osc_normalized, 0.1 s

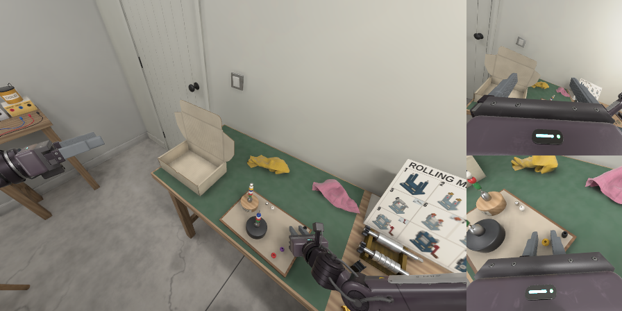R 433 -249 870, 80 2 -60, 3 -100 0, 25. L 490 328 1270, 69 -72 -7, -65 -66 37, 110. Base. Camera 137 -2 1539, 73 -2 -68, -3 -100 0

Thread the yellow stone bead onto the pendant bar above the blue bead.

[0.000, -0.002, -0.014, 0.000, 0.000, 0.000, 0.54, 0.000, 0.000, 0.000, 0.000, 0.000, 0.000, -1.00, 0.000, 0.000, 0.000]
